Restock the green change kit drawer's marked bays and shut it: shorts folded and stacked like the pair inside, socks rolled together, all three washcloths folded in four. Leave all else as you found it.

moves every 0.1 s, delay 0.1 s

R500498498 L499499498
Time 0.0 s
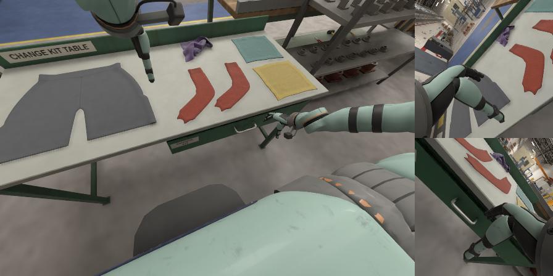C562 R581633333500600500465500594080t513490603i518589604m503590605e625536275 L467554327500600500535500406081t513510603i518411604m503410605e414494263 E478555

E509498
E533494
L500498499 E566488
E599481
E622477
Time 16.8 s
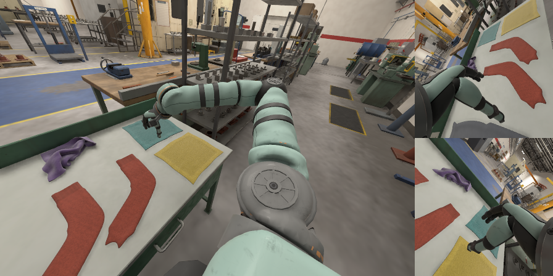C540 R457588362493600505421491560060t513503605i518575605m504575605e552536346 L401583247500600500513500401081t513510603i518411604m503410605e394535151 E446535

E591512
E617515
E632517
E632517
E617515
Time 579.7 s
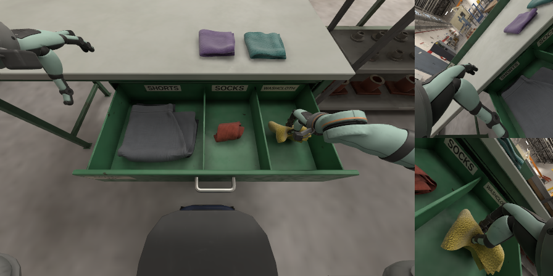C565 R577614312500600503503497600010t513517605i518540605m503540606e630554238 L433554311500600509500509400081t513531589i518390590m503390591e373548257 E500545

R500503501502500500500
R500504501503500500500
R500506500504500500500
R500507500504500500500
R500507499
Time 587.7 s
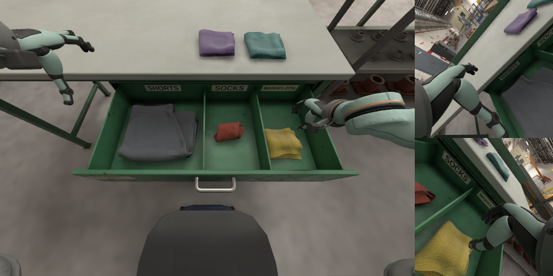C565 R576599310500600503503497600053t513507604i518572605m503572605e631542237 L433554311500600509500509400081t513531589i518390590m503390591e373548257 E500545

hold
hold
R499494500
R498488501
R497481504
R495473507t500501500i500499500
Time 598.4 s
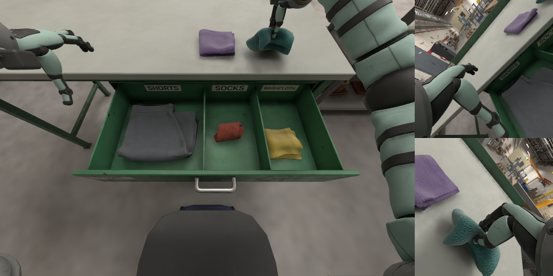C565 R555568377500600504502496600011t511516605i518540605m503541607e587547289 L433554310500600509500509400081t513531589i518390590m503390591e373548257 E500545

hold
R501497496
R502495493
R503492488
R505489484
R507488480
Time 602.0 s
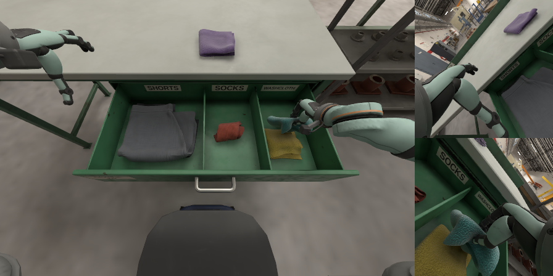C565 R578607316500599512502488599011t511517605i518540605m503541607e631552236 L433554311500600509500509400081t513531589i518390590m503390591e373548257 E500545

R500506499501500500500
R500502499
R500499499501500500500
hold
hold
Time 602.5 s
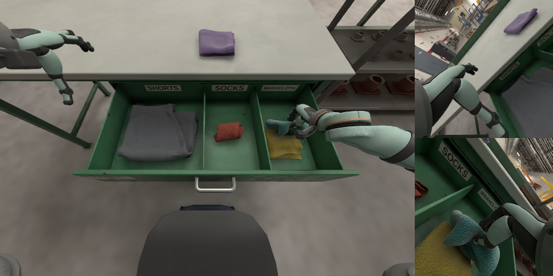C565 R578611316500599514502486599011t511517605i518540605m503541607e630556236 L433554311500600509500509400081t513531589i518390590m503390591e373548257 E500545

hold
hold
R499499500
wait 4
R500499499
R500500498
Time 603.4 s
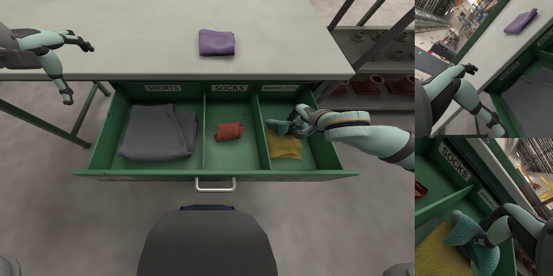C565 R578611316500599514502486599011t511517605i518540605m503541607e630556236 L433554311500600509500509400081t513531589i518390590m503390591e373548257 E500545

R500503497500500500500
R500505497499500500500
R500507496
R500507494499500500500
R500507493498500500500
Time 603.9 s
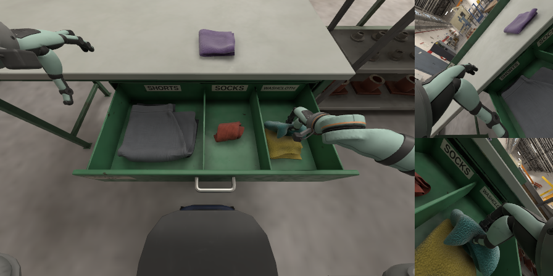C565 R578615315500599512502488599011t511517605i518540605m503541607e630558236 L433554311500600509500509400081t513531589i518390590m503390591e373548257 E500545

R500506494497500500500
R500506494497500500500
R500506493496500500500
R500507492496500500500
R500507492496500500500
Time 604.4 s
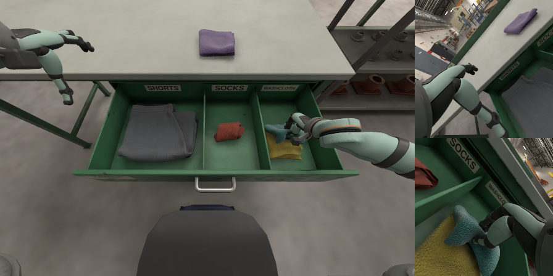C565 R578619311500600506502494600011t511516605i518540605m503541607e630559235 L433554311500600509500509400081t513531589i518390590m503390591e373548257 E500545

R500507493495500500500
R500507494495500500500
R500507495496500500500
R500508496497500500500
R500508498498500500500
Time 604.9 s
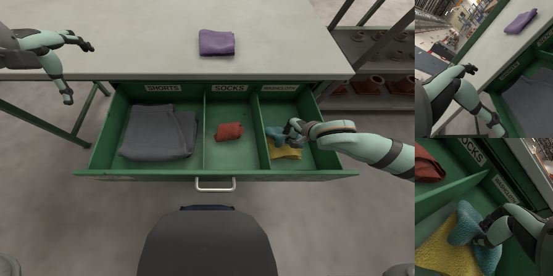C565 R577624308500600498502502600011t511516605i518539604m503540606e630560236 L433554311500600509500509400081t513531589i518390590m503390591e373548257 E500545

R501508498
R501506499499500500500
R500504499
hold
hold
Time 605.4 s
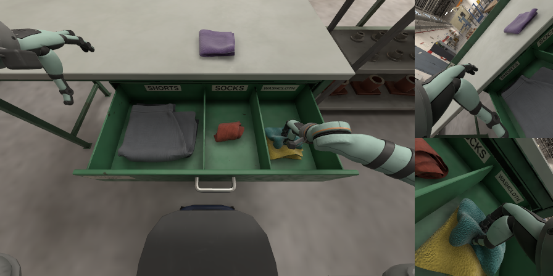C565 R577627308500600496502504600011t511515605i518539604m503540606e629562236 L433554311500600509500509400081t513531589i518390590m503390591e373548258 E500545

hold
R501500499499500500500
R501498499498500500500
R501495500496500500500
R501493500494500500500
R500491499492500500500
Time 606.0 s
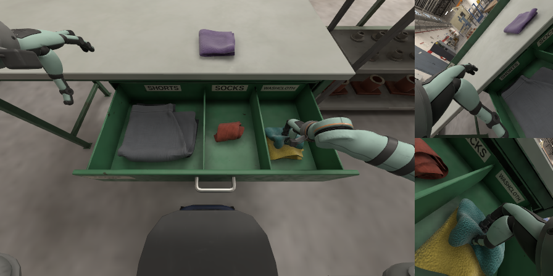C565 R578625308500600492502508600011t511515605i518538604m503540606e629561237 L433554311500600509500509400081t513531589i518390590m503390591e373548257 E500545

R500490498491500500500
R500489499491500500500i496476484
R500490499490500500500
R500492498489500500500
R500493498489500500500
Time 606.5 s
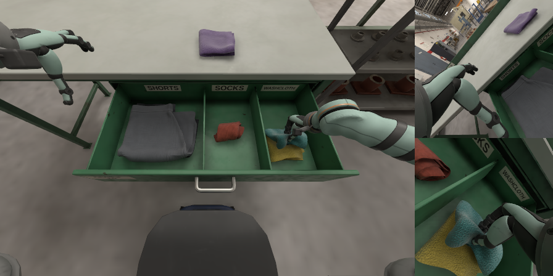C565 R577621307499597475502525597011t511515605i518537604m503539605e629557242 L433554311500600509500509400081t513531589i518390590m503390591e373548257 E500545

R500494499490500500500t507548478
R500495498491500500500
R500496498493500500500
hold
R500498499498500500500
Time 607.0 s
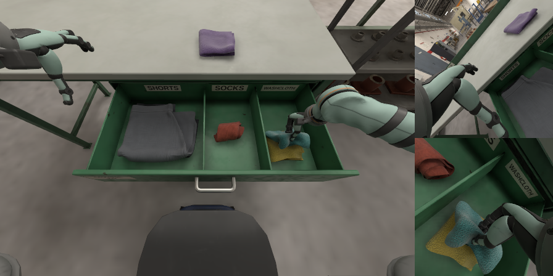C565 R578618306499592460502540592010t511515605i518537604m503539605e627556246 L433554311500600509500509400081t513531589i518390590m503390591e373548257 E500545

hold
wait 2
R500498499499500500500
R500497500497500500500
R500496501495500499500
R500494502493500499500
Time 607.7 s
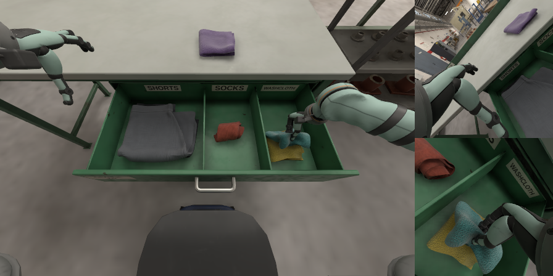C565 R577618306499591458502542591010t511515605i518537604m503539605e626556248 L433554311500600509500509400081t513531589i518390590m503390591e373548257 E500545

R500491502491500500500
R500491502490500500500
R500492502490500500500
R500492502491500500500
R500494501494499500500
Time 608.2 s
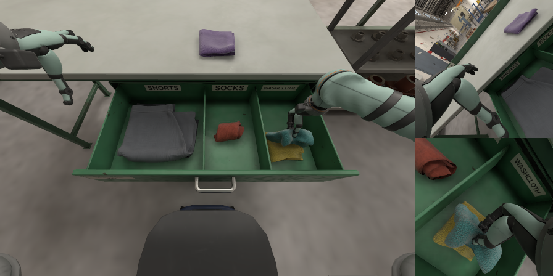C565 R578614307499583444502556583010t511515605i518537604m503539605e623555254 L433554311500600509500509400081t513531589i518390590m503390591e373548257 E500545

R500496500496499500500
hold
hold
hold
hold
R499497500501500500500
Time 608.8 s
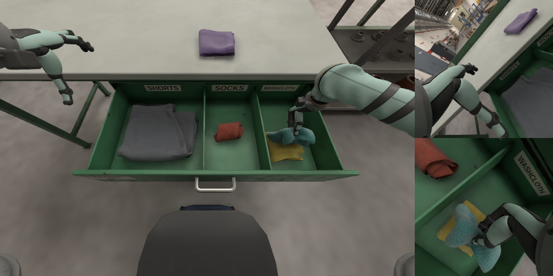C565 R578613307499579438501562579010t511515605i518537604m503539605e622555256 L433554311500600509500509400081t513531589i518390590m503390591e373548257 E500545

R499496501503500500500
R500495501507500500500
R500494501510500500500
R499492502512500500500
R499493503514501500500
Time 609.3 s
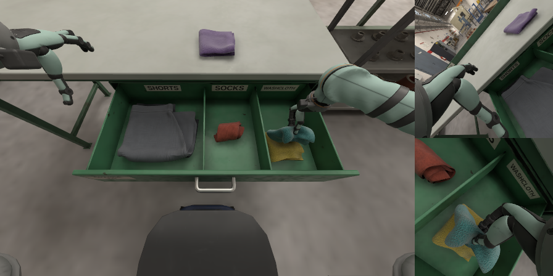C565 R577611309499586449501551586010t511516605i518538604m503539606e624554254 L433554311500600509500509400081t513531589i518390590m503390591e373548257 E500545

R499494503515501500500
R500495503515500500500
R500496503516499500500
R500497503516500500500
R500498503515500500500
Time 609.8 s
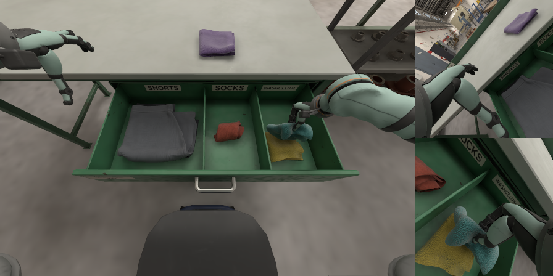C565 R577610312500597475502525597010t511518605i518540605m503541607e627552246 L433554311500600509500509400081t513531589i518390590m503390591e373548257 E500545

R500499503515500500500
R499501504516500501500
R499502504516500500500t507544479
R500503502515500500500
R500504501514500500500
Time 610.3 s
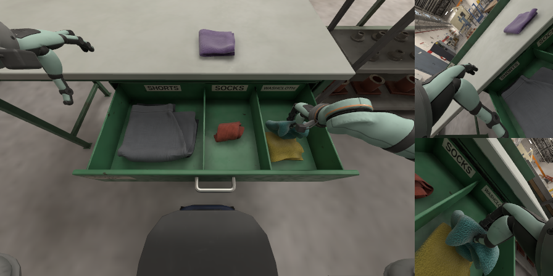C565 R577611315501600504502496600009t510519604i518541605m503543608e630553240 L433554311500600509500509400081t513531589i518390590m503390591e373548257 E500545

R500505499
R500507496501500500500
R500508495497500500500
R500509493494499500500
R500507493490499500500
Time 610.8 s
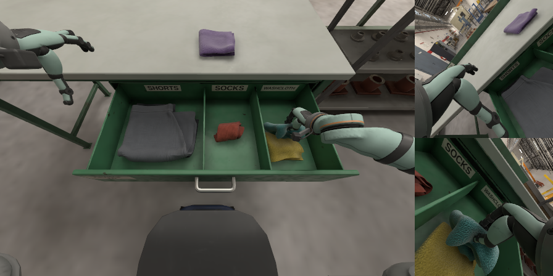C565 R577615314500600509502491600009t510520604i518541605m503543608e630557237 L433554311500600509500509400081t513531589i518390590m503390591e373548257 E500545

R501504494487500500500
R501502494485500500500
R500502494484500500500i495473483
R500502494485500500500
R500501494485500500500
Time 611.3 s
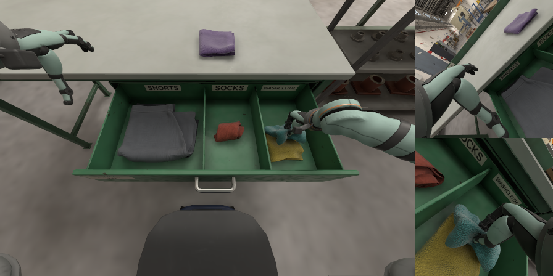C565 R577618310500599483502517599009t510518605i518539604m503541607e629556242 L433554311500600509500509400081t513531589i518390590m503390591e373548257 E500545

R500501495485500500500t508546478
R500502496484500500500
R499501496484500500500
R499501496485500500500
R500501497487499500500
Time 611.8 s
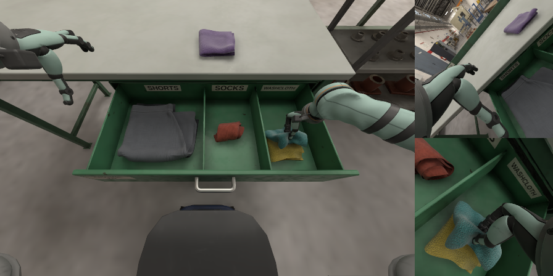C565 R577620307499589455502545589009t510517605i518537604m503540606e626557249 L433554311500600509500509400081t513531589i518390590m503390591e373548257 E500545

R500500497489499500500
R500499498491500499500
R500499498494500499500
Ri496478485
R500499499
